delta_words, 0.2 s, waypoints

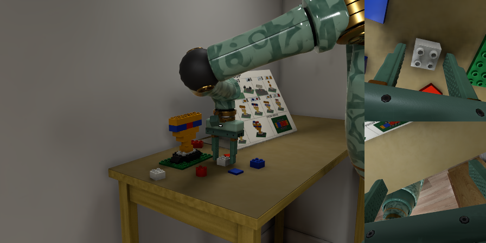R 535 -54 1380, 0 100 0, 81 0 58, 110. L 124 314 990, -1 100 0, -76 -1 64, 52. Base. Camera 1134, 0 19 98, 100 2 0

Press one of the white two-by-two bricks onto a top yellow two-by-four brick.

R right 0 L down 1 near 1 tipaway 0 B500500500
